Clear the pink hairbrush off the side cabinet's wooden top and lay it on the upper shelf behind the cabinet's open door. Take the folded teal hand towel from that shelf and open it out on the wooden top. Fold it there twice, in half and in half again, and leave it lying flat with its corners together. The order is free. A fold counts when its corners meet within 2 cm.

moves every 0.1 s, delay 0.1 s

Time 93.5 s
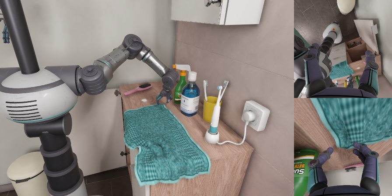C525 R522605464487591539402494481035t500477596i508523597m492523597e484533456 L357523462500600500526500597083t500550596i508451597m492451597e330504419

R504516498498504502500
R502512499499503501500
R500507499
hold
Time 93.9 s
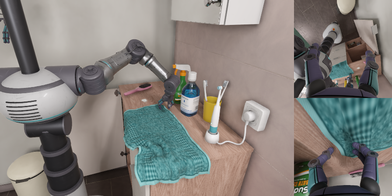C525 R523612463487592537401491488035t500476596i508523597m492523597e486538456 L357523462500600500526500597083t500550596i508451597m492451597e330504419

R500502500
Rt500502500i500499500m500498500
Rt500505500i500495500m500495500
Ri500496500m500495500
Rt500505500m500495500
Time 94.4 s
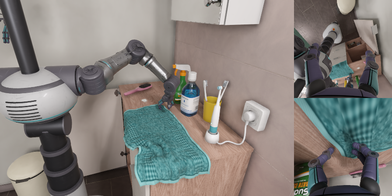C525 R523612463487592537401491489032t500478596i508522596m492520597e486538456 L357523462500600500526500597083t500550596i508451597m492451597e330504419

Rt500505500m500495500
Rt500505500i500496501m500495500
Rt500505500i500500501m500495500
Rt500505500m500495500
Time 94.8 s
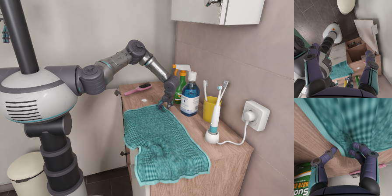C525 R523612463487592537401491489024t500483596i508522596m492515597e486538456 L357523462500600500526500597083t500550596i508451597m492451597e330504419

Rt500505500m500495500
Rt500505500m500494500
Rt500505500m500494500
Rt500505500m500494500
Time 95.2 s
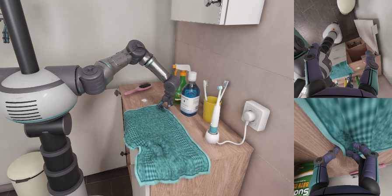C525 R523612463487592536401490489016t500488596i508522596m492509597e486538456 L357523462500600500526500597083t500550596i508451597m492451597e330504419

Rt500505500m500494500
Rt500506500m500494500
Rt500506499m500494499
Rt500506499m500494499
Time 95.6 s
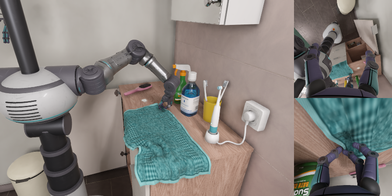C525 R523612463487592536401490489007t500494597i508523596m492502597e486538456 L357523462500600500526500597083t500550596i508451597m492451597e330504419

Rt500506499
hold
Rt500506499
Rt500514491i500488498m500487493
Rt500525479i500477493m500477484
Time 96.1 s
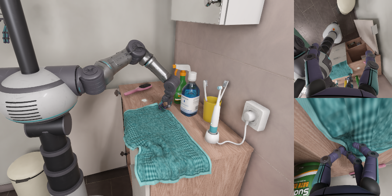C525 R523612463487592536401490489002t500498597i508523596m492501598e486538456 L357523462500600500526500597083t500550596i508451597m492451597e330504419

Rt500528468i500469487m500471475
Rt500521477m500478480
R500499500501499498500t500510490i500482491m500488489
R500496500502499496500t500505499i500490496m500496498
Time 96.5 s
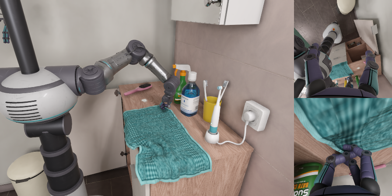C525 R523613463487592536401490489000t500519580i508503590m492481584e486538456 L357523462500600500526500597083t500550596i508451597m492451597e330504419

R500493500503500492500t500504499i500494498m500498500
R500491501503500489500t500504499i500493498m500496498
R500489504504501486500t500505497i500492496m500494494
R501489506505502483500i500491495
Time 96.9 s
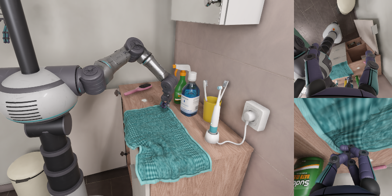C525 R524610463496592540401501488000t500521581i508500590m492482587e484535457 L357523462500600500526500597083t500550596i508451597m492451597e330504419

R502491506503502484500m500493493
R502494506502503487500t500505495
R501496505502503490500m500494494
R501497503501502494500
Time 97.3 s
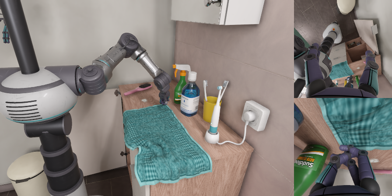C525 R525606466518588544403524492000t500522582i508499590m492481586e478531459 L357523462500600500526500597083t500550596i508451597m492451597e330504419

Rt500479513i500516506m500518510
R500500501500500499500t500478513m500519510
R500500500i500515505
Rt500481511i500512503m500514507
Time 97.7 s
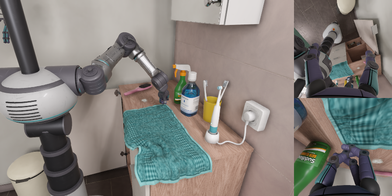C525 R525606467524586544405529494000t500518584i508503593m492486589e476531460 L357523462500600500526500597083t500550596i508451597m492451597e330504419

Rt500481511i500512502m500514507
Rm500515507
Rt500486508i500508501m500510504
Rt500492505i500503501
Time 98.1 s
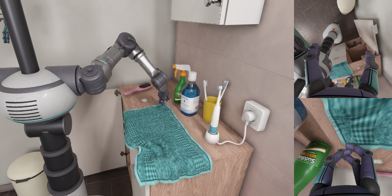C525 R525606467524586544405529493000t500506591i508513595m492494593e476531460 L357523462500600500526500597083t500550596i508451597m492451597e330504419

R500500500499500501500m500505502
Ri500499500
R500500499498501503500t500492502i500501500m500509503
R500500498496502505500t500481504i500505501m500519504
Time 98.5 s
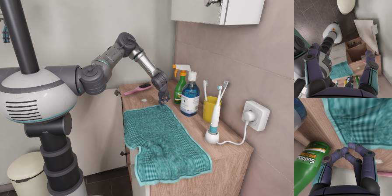C525 R525606467523587543404528493000t500504593i508515595m492495593e476531460 L357523462500600500526500597083t500550596i508451597m492451597e330504419

R501500497495502506500t500472504i500509501m500528504
R501500497494502506500t500473503i500508501m500528503
R500500497494502507500t500484500
R500500498494502508500m500508499
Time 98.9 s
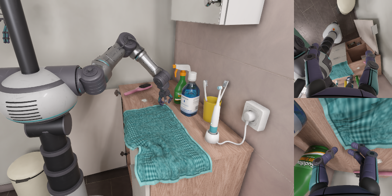C525 R525606466517591537402520494028t500480597i508521596m492518597e476531459 L357523462500600500526500597083t500550596i508451597m492451597e330504419

R501500497494503508500t500499500
R501500497494503507500
R500500497494502507500t500501500m500499500
R500500497494502508500
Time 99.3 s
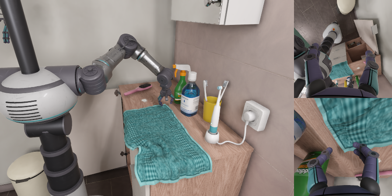C525 R525606465508596528400509497039t500474596i508524597m492525596e477533460 L357523462500600500526500597083t500550596i508451597m492451597e330504419

R501500498494502507500
R501501498495502506500
R501504498497502504500
R501507499498501503500
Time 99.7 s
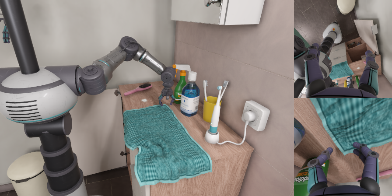C525 R525606464498598520400499499038t500475596i508524597m492524597e479535460 L357523462500600500526500597083t500550596i508451597m492451597e330504419

R502510500
R502511500499500501500
R502510500
R502507501
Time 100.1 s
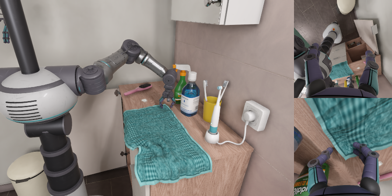C525 R526610463496598518400496500038t500475596i508524597m492524597e481539460 L357523462500600500526500597083t500550596i508451597m492451597e330504419

R501504500
hold
hold
Rt500503500i500498501m500498501
Rt500505500i500495501m500495501
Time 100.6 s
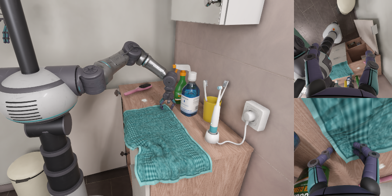C525 R526612464495598517400495500038t500475596i508524596m492524597e482540460 L357523462500600500526500597083t500550596i508451597m492451597e330504419

Rt500505500m500495500
Rt500505500i500495500m500494500
Rt500506500i500495500m500494500
Rt500506500m500494500
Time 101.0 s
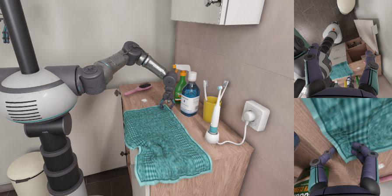C525 R526612463495598517400495500029t500481596i508523597m492519597e482540460 L357523462500600500526500597083t500550596i508451597m492451597e330504419

Rt500506500i500495500m500494500
Rt500506500i500495500m500493500
Rt500506500i500495500m500493500
Rt500506500i500495500m500493499
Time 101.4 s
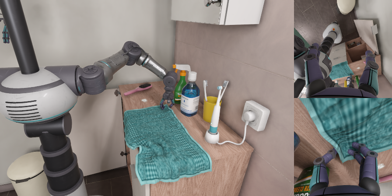C525 R526612463495598517400495500018t500488596i508522597m492513598e482540460 L357523462500600500526500597083t500550596i508451597m492451597e330504419

Rt500506500i500495500m500493499
Rt500506500i500495500m500493499
Rt500506499i500495500m500494499
Rt500507499i500495500m500494499
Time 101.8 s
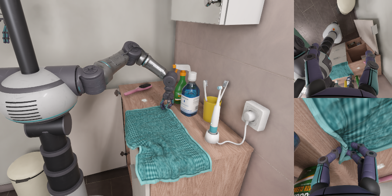C525 R526612463495598517400495500008t500494597i508519597m492507598e482540460 L357523462500600500526500597083t500550596i508451597m492451597e330504419

Rt500507499i500495500m500493499
Rt500506499
Rt500502499i500494500
Rt500502498m500496498
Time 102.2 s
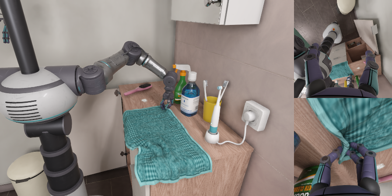C525 R526612463495598517400495500007t500495598i508519597m492507599e482540460 L357523462500600500526500597083t500550596i508451597m492451597e330504419

hold
Ri500494499
hold
hold
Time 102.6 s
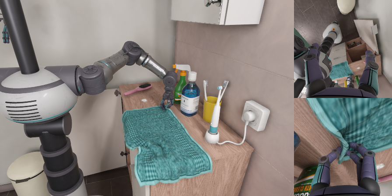C525 R526612463495598517400495500007t500494597i508518597m492506598e482540460 L357523462500600500526500597083t500550596i508451597m492451597e330504419

Rt500506497i500497499m500495498
Rt500519488i500485495m500484492
Rt500529475i500475488m500475483
Rt500531468i500472485m500471478
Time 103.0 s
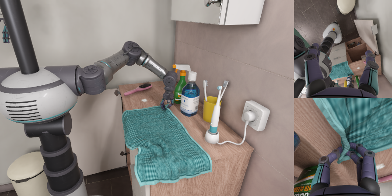C525 R526612463495598517400495500003t500496596i508514596m492506598e482540460 L357523462500600500526500597083t500550596i508451597m492451597e330504419

R500500500501500499500t500530469
R500499500502499498500t500528471i500477487
R500496500503499496500t500528472i500479488
R500493501505498493500
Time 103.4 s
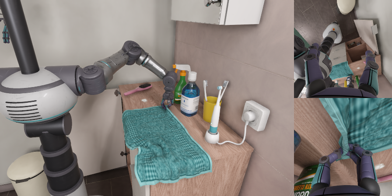C525 R526612463497598519400497499000t500499594i508509594m492505597e481539460 L357523462500600500526500597083t500550596i508451597m492451597e330504419

R499491502507497490500e495482497
R499490503509496487500
R499491504509496486500
R500494504507497486500
